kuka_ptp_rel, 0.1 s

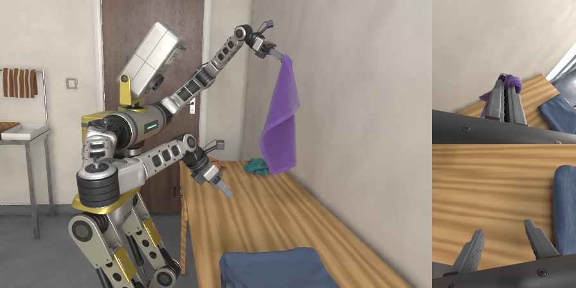R joints 74 62 -72 137 -117 63 -142, 411 -119 976, 52 43 -74, 64 -77 0, 60. L joints 140 48 -93 73 100 -72 14, 547 280 1392, 85 -24 -47, -28 -96 0, 3. Torso joints 377. Base. Camera 593 -1073 1363, -21 95 -24, 97 23 5

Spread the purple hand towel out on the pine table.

R: PTP_REL {A1 -0.03, A2 0.07, A3 0.00, A4 -0.02, A5 0.03, A6 -0.08, A7 -0.06}
L: PTP_REL {A1 -0.03, A2 -0.14, A3 -0.01, A4 -0.03, A5 -0.04, A6 0.04, A7 0.09}
L: GRIP(1.1)
SET_base({forward 2.7, left 0.5, turn_left 2.84})
